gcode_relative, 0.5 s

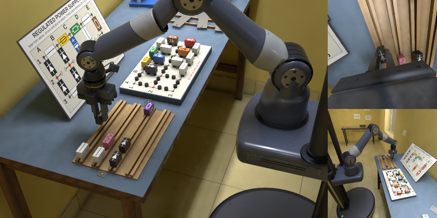R 592 188 50, 0 -1 -100, -100 1 0, 19. Base. Camera 6 1090 909, 30 -72 -62, -94 -35 -4

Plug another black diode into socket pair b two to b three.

G91 G1 X-19.4 Y-49.4 Z47.7 A0.0 B-0.2 C14.1 S9.7
